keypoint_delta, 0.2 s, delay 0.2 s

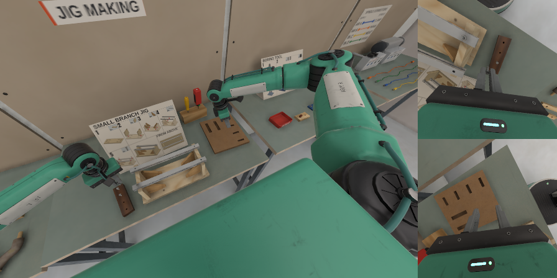R 102 548 541, 34 94 4, 9 0 -100, 38. L -392 593 231, 1 100 1, -74 1 -67, 10. Base. Camera 766, 0 79 61, 100 0 0

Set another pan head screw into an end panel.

R501501501 L541477571503499511495500488 B500500500
